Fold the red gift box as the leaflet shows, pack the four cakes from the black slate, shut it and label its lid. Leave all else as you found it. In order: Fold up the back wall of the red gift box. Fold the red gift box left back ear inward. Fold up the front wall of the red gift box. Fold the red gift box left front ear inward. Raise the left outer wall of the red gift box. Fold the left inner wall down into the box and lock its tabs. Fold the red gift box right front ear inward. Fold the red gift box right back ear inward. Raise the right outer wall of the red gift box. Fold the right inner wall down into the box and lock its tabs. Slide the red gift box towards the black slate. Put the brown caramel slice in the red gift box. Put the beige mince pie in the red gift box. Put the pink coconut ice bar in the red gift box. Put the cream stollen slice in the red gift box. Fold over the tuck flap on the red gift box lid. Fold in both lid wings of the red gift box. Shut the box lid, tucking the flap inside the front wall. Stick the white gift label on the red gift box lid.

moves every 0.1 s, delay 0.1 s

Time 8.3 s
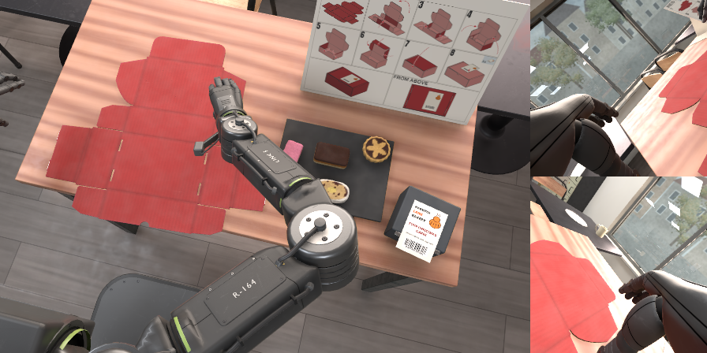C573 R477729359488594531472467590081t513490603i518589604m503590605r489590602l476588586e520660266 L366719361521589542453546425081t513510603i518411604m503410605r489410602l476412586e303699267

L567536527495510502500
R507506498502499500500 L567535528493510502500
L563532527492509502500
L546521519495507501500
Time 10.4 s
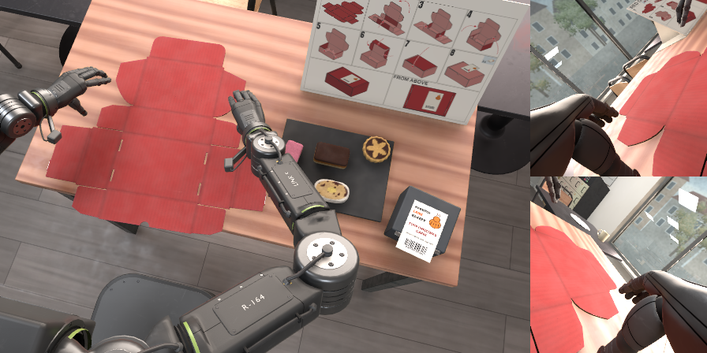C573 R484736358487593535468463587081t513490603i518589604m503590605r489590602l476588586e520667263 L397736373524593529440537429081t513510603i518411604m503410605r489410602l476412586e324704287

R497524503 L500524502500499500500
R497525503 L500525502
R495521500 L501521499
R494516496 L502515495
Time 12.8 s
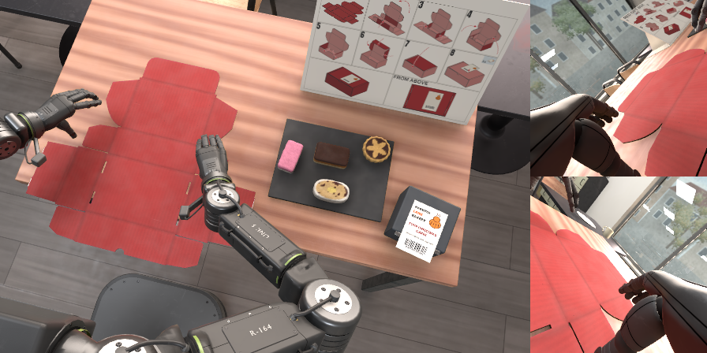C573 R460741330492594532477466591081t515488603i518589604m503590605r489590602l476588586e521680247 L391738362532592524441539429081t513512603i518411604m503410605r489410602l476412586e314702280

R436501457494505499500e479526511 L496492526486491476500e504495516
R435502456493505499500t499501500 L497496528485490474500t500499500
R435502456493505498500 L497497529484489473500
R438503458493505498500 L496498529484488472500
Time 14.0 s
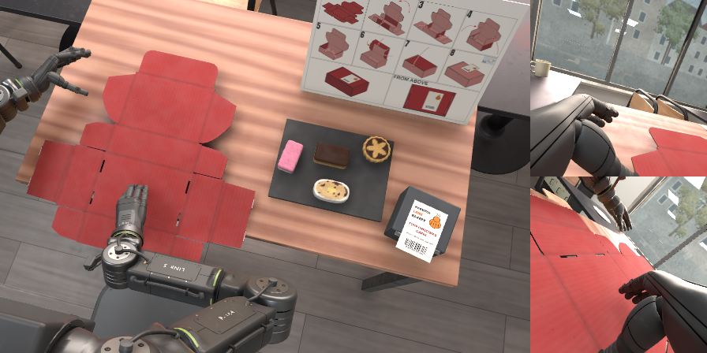C573 R423749306502595530485471594081t513489603i518589604m503590605r489590602l476588586e499703249 L390734390592538509503515401081t513510603i518411604m503410605r489410602l476412586e335705293

R499506496512501494500e488516474 L502500524485489475500
R500506496511501494500t500501500e488514474 L506500521486490477500
R500505497509500496500e490511478 L514500514489492481500
R500503498506500497500e493508484 L522500508492494486500
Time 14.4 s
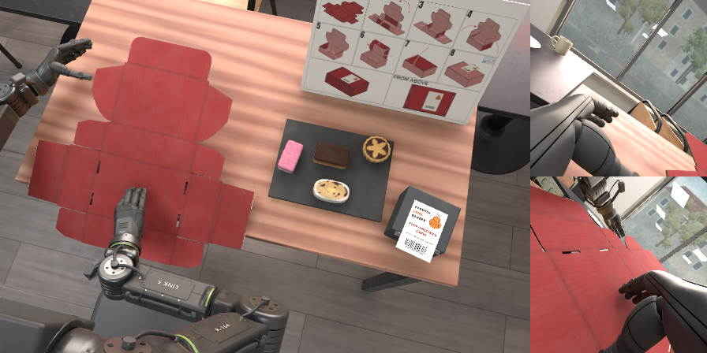C573 R423750305508591541484461590081t512489603i518589604m503590605r489590602l476588586e495708241 L392733398598513515516495401081t513510603i518411604m503410605r489410602l476412586e345703299

L531500500495496492500
Rt501501500 L536500495
L540500491
Rt501502500 L541501489
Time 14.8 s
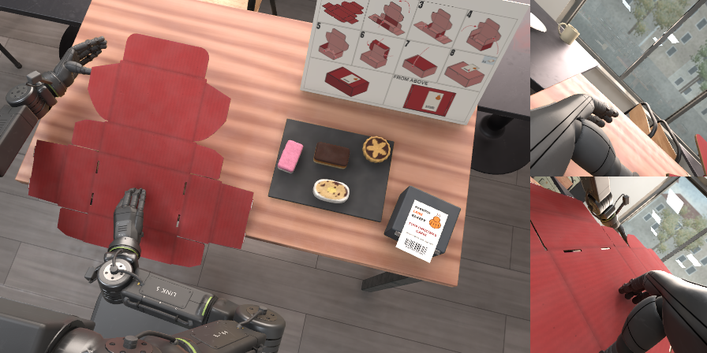C573 R423751305510590543483459589081t513490603i518589604m503590605r489590602l476588586e494709239 L403733398598507518519490402081t513510603i518411604m503410605r489410602l476412586e351704298

Rt501503501 L542501489
Rt501504501 L540500490
Rt501505502 L529499493
Rt501505501m500499500
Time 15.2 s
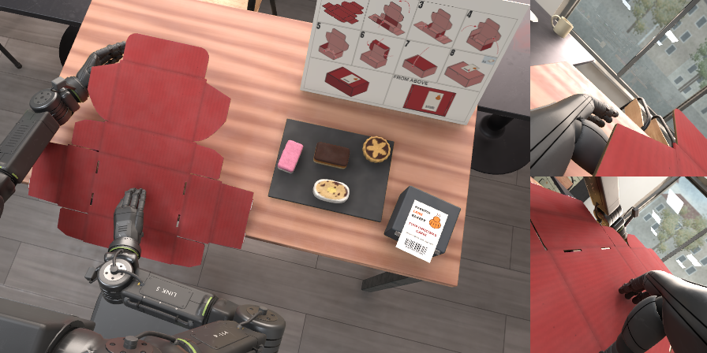C573 R423751305510590543483459589081t513490603i518589604m504590605r489590602l476588586e494709239 L416734395598507518519490402081t513510603i518411604m503410605r489410602l476412586e358706296

Rt500504501
Rt500503500
hold
hold
Rm500498501
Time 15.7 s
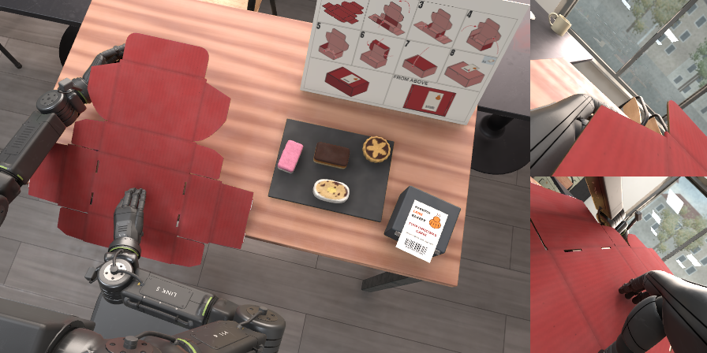C573 R423751305510590543483459589081t513492603i518589604m504590605r489590602l476588586e494709239 L417734394598507518519490402081t513510603i518411604m503410605r489410602l476412586e359706296

Rt500502501
hold
hold
hold
Rt500502500
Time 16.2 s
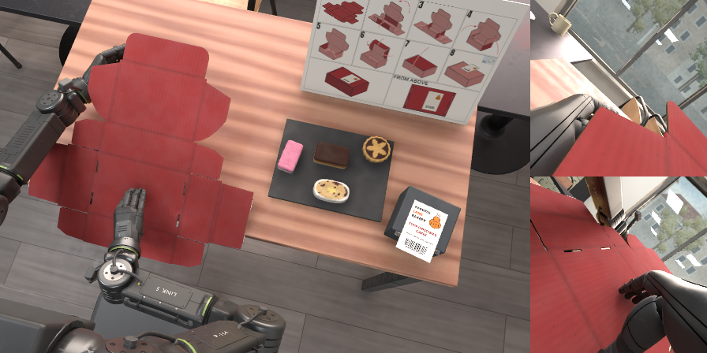C573 R423751305510590543483459589081t513492603i518589604m503590605r489590602l476588586e494709239 L417734394598507518519490402081t513510603i518411604m503410605r489410602l476412586e359706296

hold
Rt499502500
hold
Rm499498500
hold
hold
Rm500498500
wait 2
L500491499
R501501500499500500500 L500483499
R501501501494500501500m500499501 L500480498500501500500
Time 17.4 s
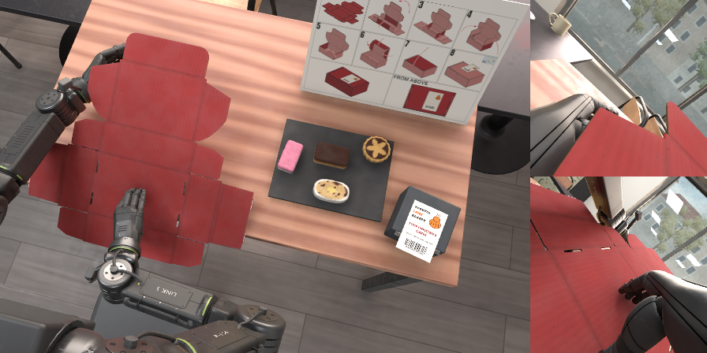C573 R423751305509590543483459589081t513492603i518589604m503589605r489590602l476588586e494709239 L417732394598507518519490402081t513510603i518411604m503410605r489410602l476412586e357706296

R501500502487501502500m501499501 L500482497500502500500
R501500503482500503500 L500486497500503501500
R501501504479500504500 L500489498501503502500
R501502505478500504500 L500490498501503502500e486496505
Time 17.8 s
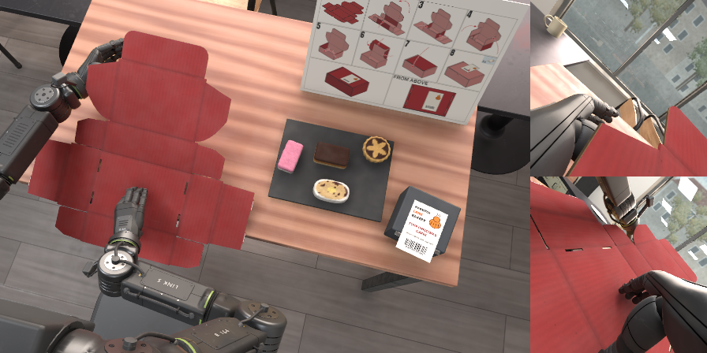C573 R424750305507596528485473595081t513493603i518589604m503591605r489590602l476588586e495708242 L417727394598508516516490402081t513510603i518411604m503410605r489410602l476412586e352706296

R501502504478500504500 L499491497500503502500
R501503504477500504500 L499491494500504502500
R501504503478500504500e501493521 L497492490500505502500t501501500
R501504502483500503500m502497502 L495492479501507502500
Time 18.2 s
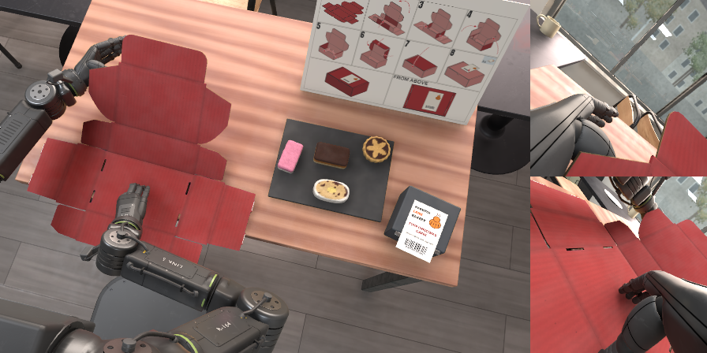C573 R424750306502600506486494599081t513493603i518589604m503591604r489590602l476588586e495706247 L417724392599510512513491401081t512510603i518411604m503410605r489410602l476412586e347705297

Rm502497502 L492494467502509502500
R500505499t499500500 L490499455502511502500
Rt500497500 L489506449502512502500
Rt500496500m502496503 L490515448503514503500t501502499
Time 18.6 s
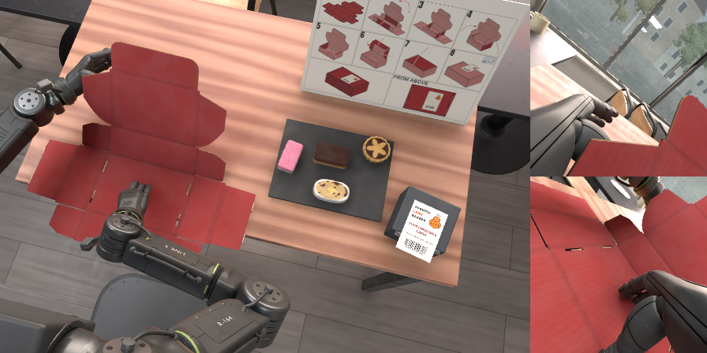C573 R424749306500600500486500599081t512493603i518589604m503590604r489590602l476588586e495705250 L414723379599512501502493400081t512509604i518411604m503410605r489410602l476412586e336707291

L491523451503516503500
L493529457504520503500
Rm500497502 L495531461505522503500
L497526466505522504500
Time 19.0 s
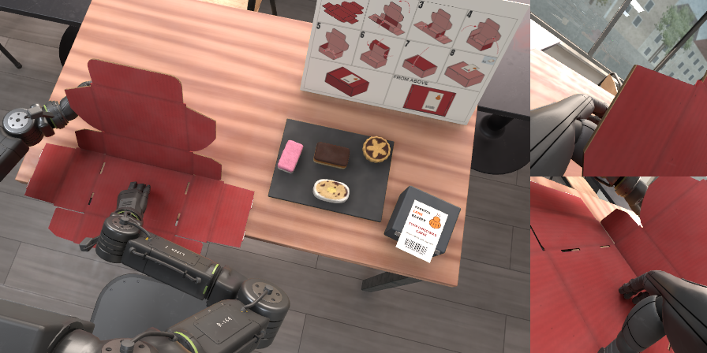C573 R424749306500600500486500599081t512489603i518589604m505589605r489590602l476588586e495705250 L411732363597516481482497402081t514508604i518411604m503410605r489410602l476412586e333710283

Rm499498502 L498520471505521506500e496496505
Rm498498502 L499512474505517509500e488493505
Rm498499502 L499508477506513512500t499505498e482492503
L500505479508508516500
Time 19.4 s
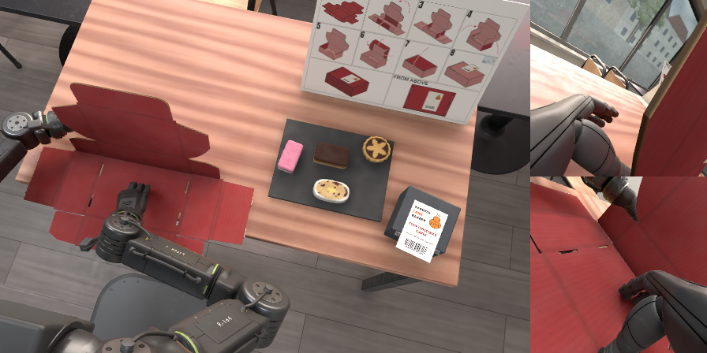C573 R423749306500600500486500599081t512489603i518589604m505587605r489590602l476588586e495705250 L410738354589526464462500407081t515506604i518411604m503410605r489410602l476412586e331709284

Rm497501502 L500504481510505520500
L501503483511504521500t499505498
L502504484511503520500t498504499
Rm497502501 L502504487510502517500t496503499
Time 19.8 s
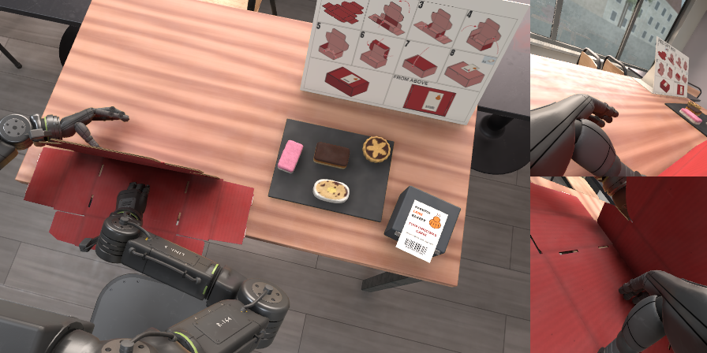C573 R423749306500600500485500599081t512489603i518589604m504588606r489590602l476588586e495705250 L410740348579550463457501410081t516506603i518411604m503410605r489410602l476412586e322705285

L502504490508502513500t495502499
L502503493506501508500t495502499
Rm497502501 L501502497502500503500t495502499
Rm497502501 L501499505496499492500
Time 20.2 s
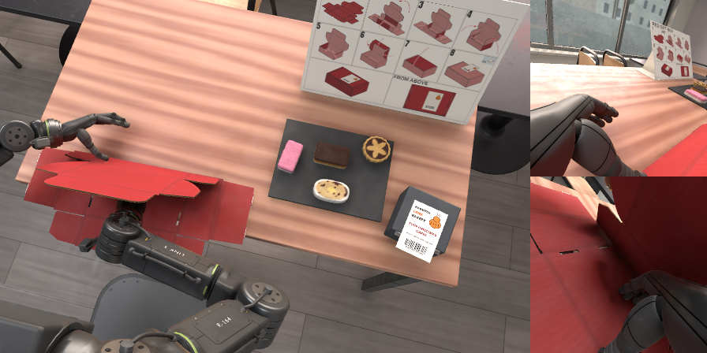C573 R423749306500600500485500599081t512489603i518589604m504588606r489590602l476588586e495705250 L410741346572561466455503411080t515503603i518411604m503410605r489410602l476412586e319702286

Rm497503500 L500497514490497482500t495503500
L500496522487495474500
L500496527487492472500
L501499531489490475500
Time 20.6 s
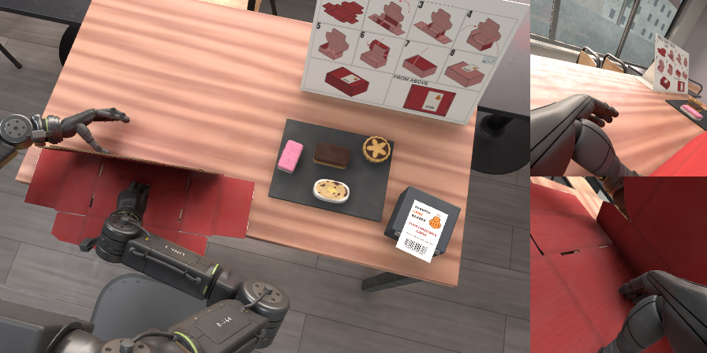C573 R423749306500600500485500599081t512490603i518589604m503593604r489590602l476588586e495705250 L410740351584538462459501409080t511504604i518411604m503410605r489410602l476412586e327707285

Rm498497502 L501501533492489482500
L502504534496489491500t501502499
Rm499495502 L501506532499490498500t502502499
Rm500494503 L501505523500492501500t503502500
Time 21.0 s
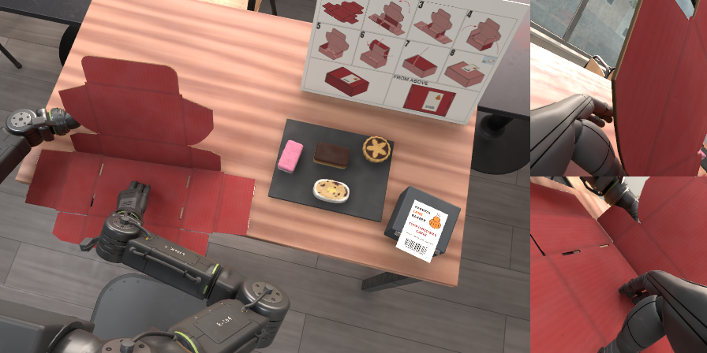C573 R423749306500600500486500599081t512490603i518589604m502594604r489590602l476588586e495705250 L411740362593523470469500405081t510505603i518411604m503410605r489410602l476412586e337709288

Rm500493503 Lt502503500
Rm500492503 L500500505t502504500
Rm501491503 Lt501503500
Rm501490503
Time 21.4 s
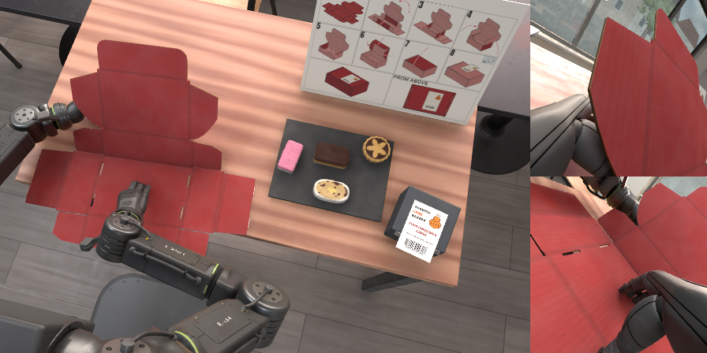C573 R424749306500600500486500599081t512490603i518589604m502594605r489590602l476588586e495705250 L411741366594524474473500404081t512510603i518411604m503410605r489410602l476412586e339708289

Rm501489503
Rm501489502
Rm501488502
Rm501487502 L501501500
hold
